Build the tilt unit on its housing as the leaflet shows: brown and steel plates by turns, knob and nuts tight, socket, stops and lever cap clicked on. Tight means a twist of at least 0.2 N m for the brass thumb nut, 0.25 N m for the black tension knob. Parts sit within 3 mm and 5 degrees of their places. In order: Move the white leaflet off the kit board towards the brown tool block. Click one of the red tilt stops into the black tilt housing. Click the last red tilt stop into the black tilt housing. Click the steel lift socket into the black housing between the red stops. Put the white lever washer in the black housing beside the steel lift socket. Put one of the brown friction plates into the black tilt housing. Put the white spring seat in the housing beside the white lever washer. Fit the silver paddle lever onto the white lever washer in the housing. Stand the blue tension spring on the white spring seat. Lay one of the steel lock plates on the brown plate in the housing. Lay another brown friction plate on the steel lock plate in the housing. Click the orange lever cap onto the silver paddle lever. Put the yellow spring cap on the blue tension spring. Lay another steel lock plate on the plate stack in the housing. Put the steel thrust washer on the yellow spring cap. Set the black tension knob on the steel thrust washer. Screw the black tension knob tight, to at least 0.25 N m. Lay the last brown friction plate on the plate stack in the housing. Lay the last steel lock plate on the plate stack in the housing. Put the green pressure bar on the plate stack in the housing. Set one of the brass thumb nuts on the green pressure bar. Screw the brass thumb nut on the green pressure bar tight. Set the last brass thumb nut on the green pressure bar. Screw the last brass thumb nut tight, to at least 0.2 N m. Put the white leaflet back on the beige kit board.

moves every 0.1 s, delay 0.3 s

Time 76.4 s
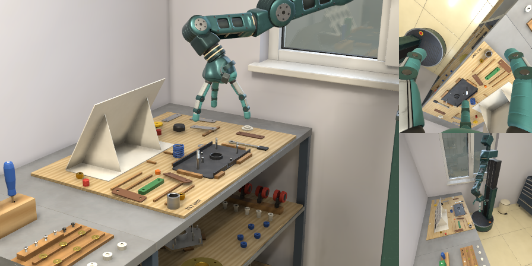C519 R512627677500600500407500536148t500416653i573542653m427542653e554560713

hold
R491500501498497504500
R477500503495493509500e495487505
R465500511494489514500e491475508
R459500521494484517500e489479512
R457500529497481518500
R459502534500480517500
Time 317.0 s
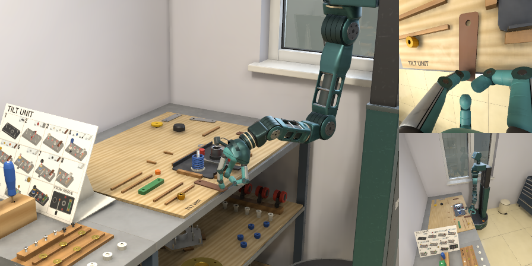C519 R518702717459590484583544534010t500501652i517510613m483510612e606670774

hold
hold
R499488501t500498501
R499476501
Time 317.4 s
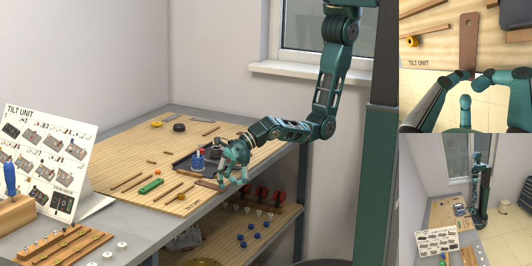C519 R518702717459590483583544534010t500500652i517510613m483510612e606670774

R499469500t500500501
R500472500t500501500
R500482500t500501499
hold
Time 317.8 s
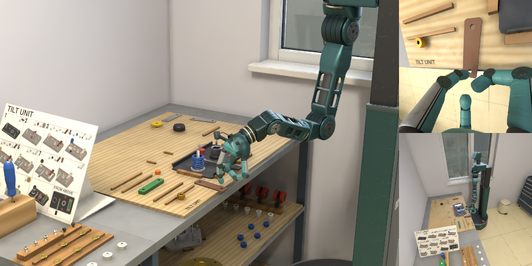C519 R517693717459590483583544534010t500499654i517510613m483510612e604669773

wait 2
Rt500496502i501501504m499500505
Rt500475507i509505521m491505522
Rt500452508i530517537m470517537
Rt500435501i544525533m456525533
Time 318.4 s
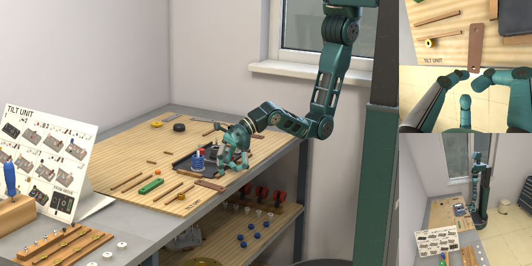C519 R517690717459590483583544534010t500500653i517510613m483510612e603669772

Rt500445494i545526516m455526516
Rt500465492
hold
Rt500494497i504502499
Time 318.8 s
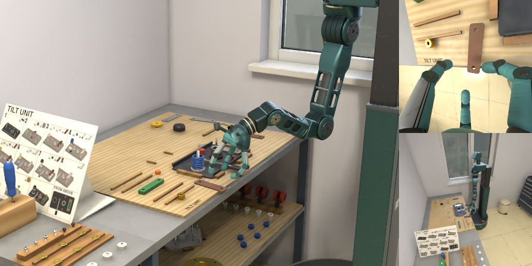C519 R517690717459590483583544534105t500440660i553531653m447531653e603669772

Rt500498499
R497500502500505498500t500508500i495497500m505497500
R490500505499514494500t500514500i490494500m510495500
R484500508498523491500i490494500m509495500
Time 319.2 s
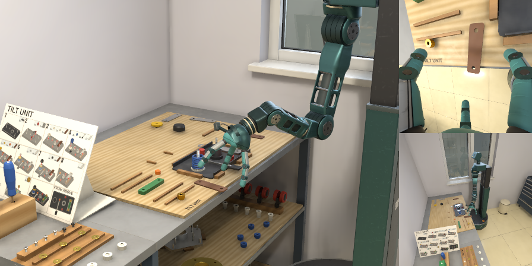C519 R517690717459590483583544534148t500416653i572542653m427542653e603669772

R480500511498529489500t500507499i491495499m509495499
R479501512498531489500t500504500i491495500m509495500
R479501513499531490500t500504500i490494500m509495500
R480503514500532491500t500506500i490494500m510494500
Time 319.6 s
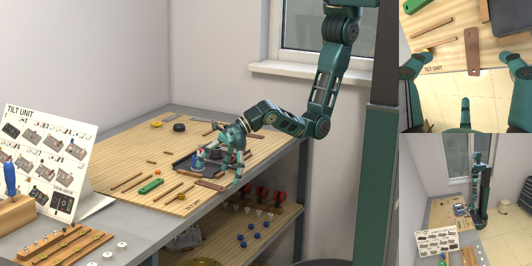C519 R513690719465593490592536512126t500429653i562536653m437536653e595666765

R480504514501532491500t500507500i490494500m510494500
R481507513501529492500t500508500i490494500m510494500
R484510511502525494500t500508500i490494499m510494500
R490510508502518496500t500508500i490494495m510494497
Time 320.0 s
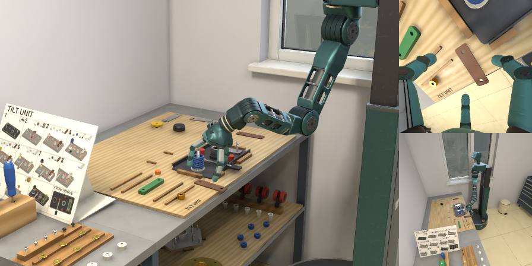C519 R505692725477597502592522467103t500436653i550529653m449529653e582657756

R496505504t500508500i490494490m510494492
Rt500508500i489494486m510494487
Rt500511495i496498493m508495487
Rt500512491i497498494m503498493
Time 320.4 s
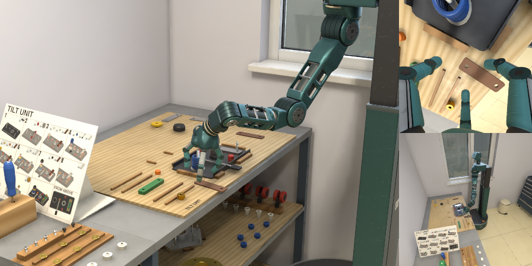C519 R499695730487599510578516440076t500446653i536521649m462522651e573650752

Rt500511488m502499496
Rt500509491i499500499
Rt500509498i493496496m508495496
Rt500498503i500500499m501500500
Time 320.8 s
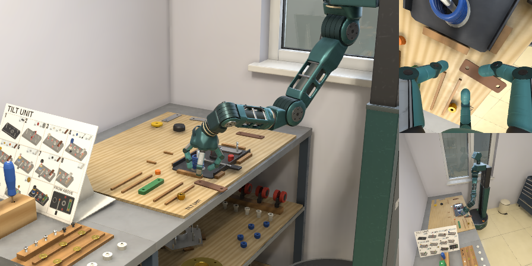C519 R499695730487599510579516440053t500461646i528516638m471516637e573650752

Rt500499498
Rt500502497i499499500m501500500
Rt500502495i501501501m498501501
hold
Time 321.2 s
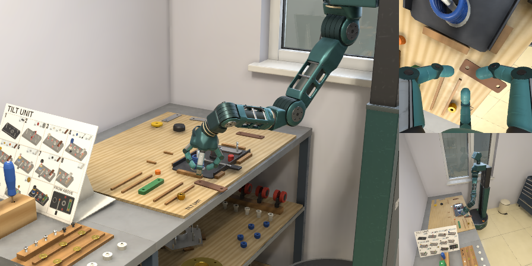C519 R499695730487599510579516440044t500467642i525515635m475514635e573650752

R500502500
R499511500500501500500
R499519501
R499522501
R500521500499500500500
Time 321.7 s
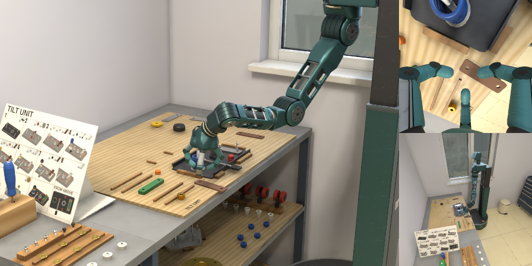C519 R499696730487599510579516440046t500468637i527516636m473516637e573650752

R500516500
R500510500
hold
hold
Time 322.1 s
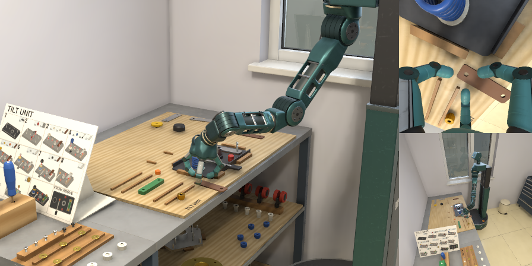C519 R499705730488599509578516440046t500468637i527516636m473516637e573650752

Rt500502500i497498500m503498500
Rt500508500i496498500m504498500
Rt500509500i496498500m504498500
Rt500505500i496498500m504498500
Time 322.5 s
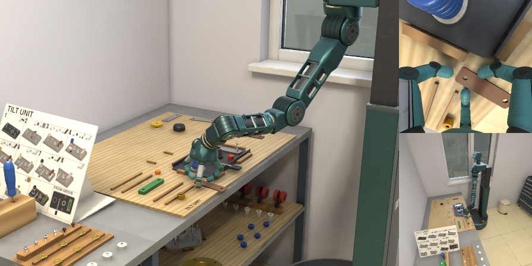C519 R499706730487599509578516440044t500470637i526515636m474515636e573650752

Rt500503500i496498500m504498500
Rt500499499i497498499m503498499
Rt500505496i490494494m511494494
Rt500510493i483490488m518490488
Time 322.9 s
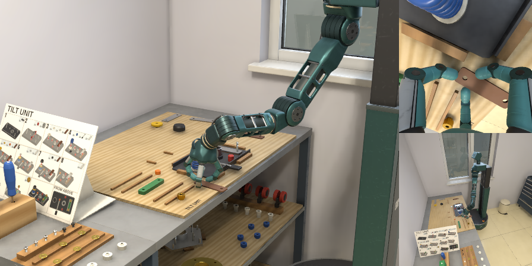C519 R499706730487599509578516440035t500477636i524514637m476514637e573650752

Rt500511493i480489486m520489486
Rt500505497i481489487
Rt500500501i482490488m518490488
Rt500497502i484491489m517490489
Rt500497502i485491490m515491490
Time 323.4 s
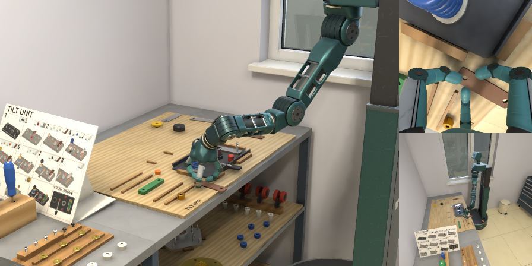C519 R499706730487599509578516440028t500487629i524514636m476514637e573650752

Rt500497502i486492492m514492492
Rt500497501i487493492m513493492
Rt500498501i488493493m512493493
hold
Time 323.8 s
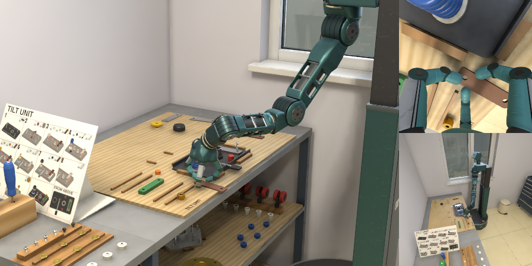C519 R499706730487599509578515440030t500484632i524514636m476514637e573650752

Rm512493492
Ri487493492m513493492
R500499501t500501500m513492492
R500491501t500501499
R500482500i486492491m514492491
R500476500
R500473504500500499500
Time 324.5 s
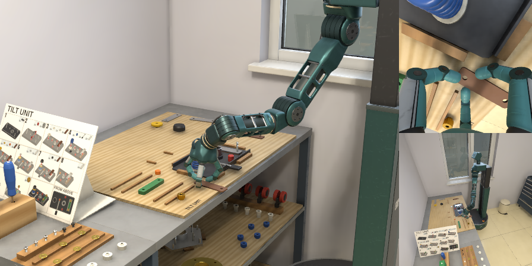C519 R499706730488599509578515440031t500483632i524514636m476514637e574650753

R498468516500500498500
R497465529500499498500
R498470540500499497500
R500476546500498496500
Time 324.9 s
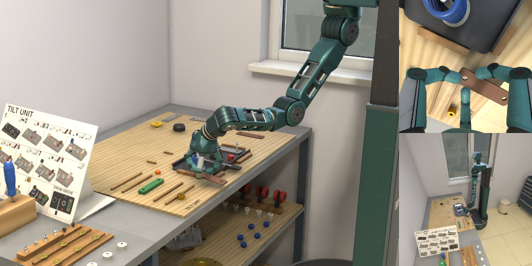C519 R499696731488599509578515440031t500483632i524514636m476514637e573650754

R502482550499498496500
R504487551499498496500
R506490552499498497500
R508493552499498497500
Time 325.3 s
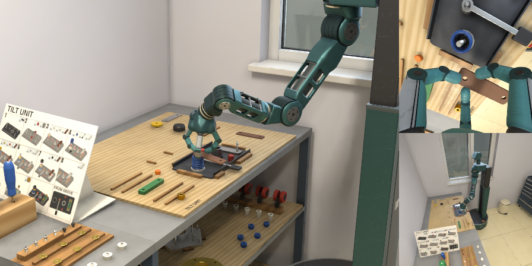C519 R499683751493599508580510442031t500483632i524514636m476514637e572653763

R511496552498498497500
R514499551498498496500
R517502550497498496500
R518505549497498497500
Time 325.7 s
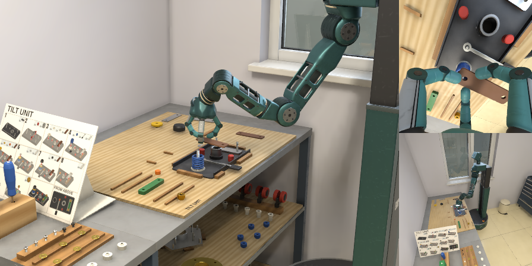C519 R501680770496600506582506444031t500483632i524514636m476514637e573657774

R520510548497498498500
R521515543498498498500
R518521532498498499500
R513522521
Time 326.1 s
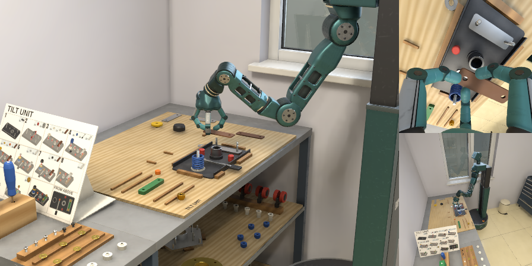C519 R510682794501600501584499447031t500483632i524514636m476514637e579661785

R506515510499500500500
hold
hold
hold
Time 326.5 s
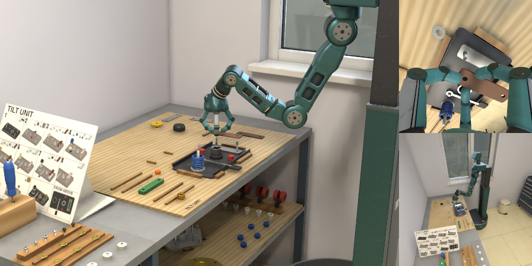C519 R515689803502600499585497448031t500483632i524514636m476514637e586665789

hold
R500502506501500500500
R499505512502500501500
R499507513
